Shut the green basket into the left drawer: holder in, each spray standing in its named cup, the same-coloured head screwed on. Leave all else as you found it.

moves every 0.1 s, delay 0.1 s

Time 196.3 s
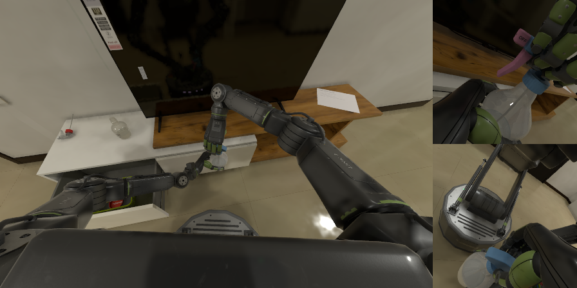C556 R503633336500600500476500403026t515527625i521568625m504568625r488566622l472573610e555578308 L505663336593534510511500401068t515495624i520412625m504413626r487413622l473415609e407607277

Rt500505500i500495500m500496500r500494500l500495500
Rt500504500i500495500m500496500r500494500l500494500 Lt502476499
Rt500500499i500495500m500496500r500499499l500494500
Rt500500499i500499500m500496500l500494500
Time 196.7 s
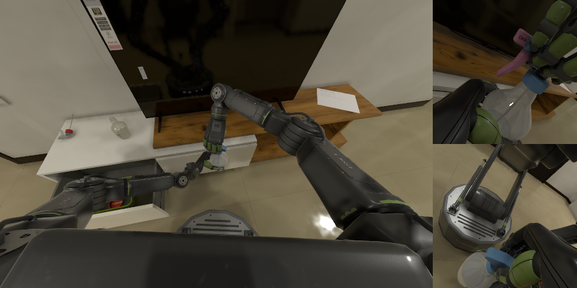C556 R503633336500600500476500403018t515530625i521562626m504563625r487561623l472566610e555578308 L505663336593534510510500401068t515495624i520412625m504413626r487413622l473415609e407607277

Rm500496500l500494500
Ri500499500m500501500l500494500
Rt501510497i500494498m500499499r500499500
Rt502520494i499489496m500496498r500498499
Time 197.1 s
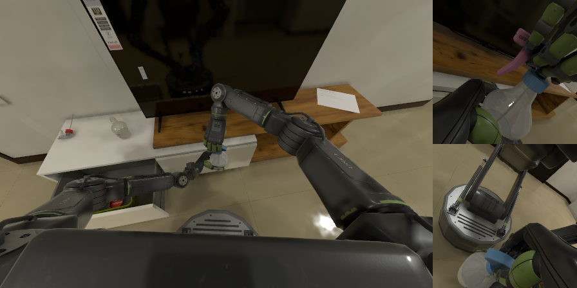C556 R503633336500600500476500403018t515529624i521561626m504562625r488562621l472560610e555578308 L505663336593534510510500401068t516495624i520412625m504413626r487413622l473415609e407607277

Rt503527491i499486495m500494498r500497499l501498499
R501499499500501500500
R501498499500505500500t502524491l501498499
R500499499500511500500i499485495
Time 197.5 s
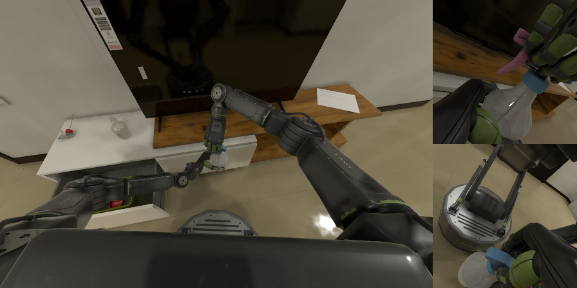C556 R503633336500600500474500404014t516532624i521561625m504561625r487561621l472559609e556578308 L505663336593534510510500401068t515495624i520412625m504413626r487413622l473415609e407607277

R500499499500521500500e519504498 Lt500477499i501510501
R500499499500530500500m501494497
R500499499500538500500
R500499499500544501500
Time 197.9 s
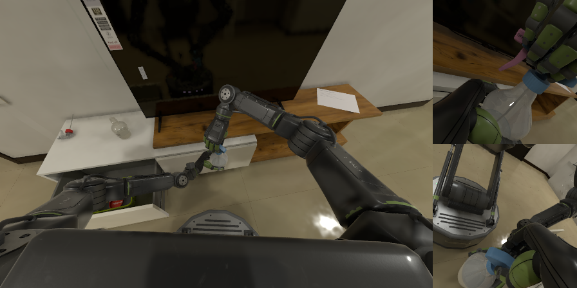C556 R502633336501600500436500423014t516532624i520561626m504561625r487561621l472559609e568582306 L505663336593534510510500401068t515495624i521411626m504413626r487413622l473415609e407607277

R500499500500545501500
R499499499500546500500e538508484
R499499499500546500500
R499499500500546500500
